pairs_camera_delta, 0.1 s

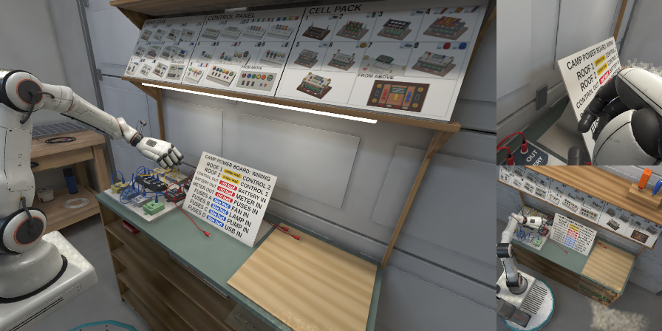R -362 -1 1104, 30 67 68, 91 1 -41, 10, tips 24 44 155, 25 89 157, 9 61 105, -14 57 94, -30 55 84. Base. Camera 662, 6 -91 -40

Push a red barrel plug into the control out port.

position x=-10 y=+10 z=-42 rotation rx=-5.0 ry=-7.8 rz=-5.5 grip=+1 thumb thumb_x=+0 thumb_y=+0 thumb_z=+0 index index_x=+0 index_y=+0 index_z=+0 middle middle_x=+0 middle_y=+0 middle_z=+0 ring ring_x=+0 ring_y=+0 ring_z=+0 little little_x=+0 little_y=+1 little_z=+0 | base forward=+0 left=+0 turn_left=+0.0
